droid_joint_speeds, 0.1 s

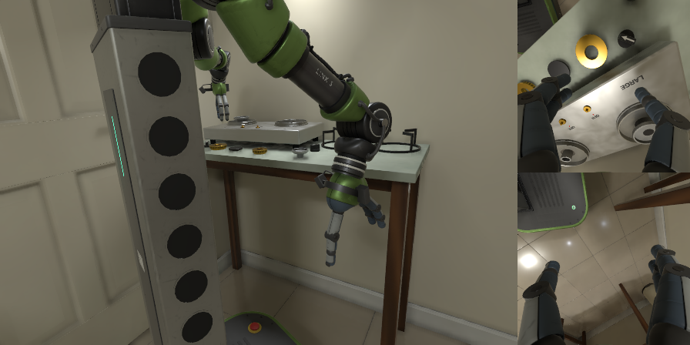R joints 8 -25 79 -4 -79 -6, 193 -238 751, 25 0 -97, 97 0 25, 126, tips 0 -75 146, 12 74 147, -12 74 147. L joints 52 -4 98 -17 -56 -153, 318 568 955, 0 0 -100, 27 96 0, 92, tips 0 55 145, 12 -54 147, -12 -54 147. Torso joints 831. Base. Camera -250 -578 1056, 52 81 -28, 83 -56 -6

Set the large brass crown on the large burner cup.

[-0.01, 0.00, 0.00, 0.00, 0.00, 0.01, 0.00, 0.000, 0.000, 0.000, 0.000, 0.000, 0.000, 0.000, 0.000, 0.000, 0.09, -0.12, -0.32, -0.10, 0.42, 0.16, 0.27, 0.000, 0.000, 0.000, 0.000, 0.000, 0.000, 0.000, 0.000, 0.000, 0.000, 0.000, 0.000, 0.00]
